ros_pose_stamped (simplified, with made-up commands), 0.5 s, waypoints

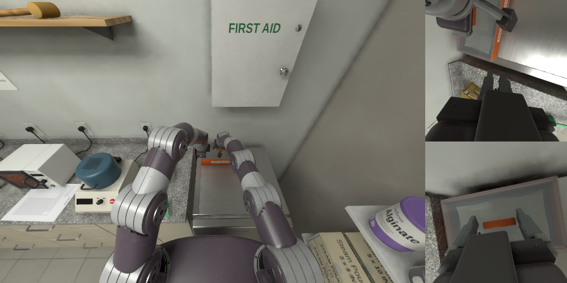R 734 -62 101, 48 2 -88, 0 -100 -3, 87. L 588 55 194, 34 1 -94, -94 -1 -34, 16. Base. Camera 27 0 846, 72 -1 -70, -1 -100 0
right_pose: {position: {x: 0.7343, y: -0.0617, z: 0.1006}, orientation: {x: -0.968, y: 0.003, z: -0.249, w: 0.013}}
right_gripper: {position: 0.0870}
left_pose: {position: {x: 0.5878, y: 0.0551, z: 0.1937}, orientation: {x: -0.702, y: 0.692, z: -0.120, w: 0.122}}
left_gripper: {position: 0.0157}
base: {forward: 0.0000, left: 0.0000, turn_left: 0.000}

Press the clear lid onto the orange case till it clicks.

right_pose: {position: {x: 0.7004, y: -0.0679, z: 0.1404}, orientation: {x: -0.969, y: 0.002, z: -0.248, w: 0.016}}
right_gripper: {position: 0.0877}
left_pose: {position: {x: 0.5861, y: 0.0541, z: 0.1952}, orientation: {x: -0.701, y: 0.692, z: -0.121, w: 0.124}}
base: {forward: 0.0001, left: 0.0000, turn_left: 0.000}
